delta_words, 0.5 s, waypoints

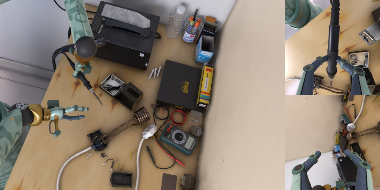R -51 890 418, 95 25 21, -25 97 0, 42, tips 0 -27 96, 0 26 97. L -77 990 609, -11 99 4, 75 6 66, 10, tips 0 11 95, 0 -10 96. Camera 1104, 12 87 48, 99 -14 0

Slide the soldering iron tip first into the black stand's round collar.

R right 88 down 127 away 115 tipaway 5 ccw 22 tipleft 5 open 1t500500500i500500500 L right 33 up 18 away 52 tipaway 13 ccw 23 tipleft 12 close 10t500474482i500536466
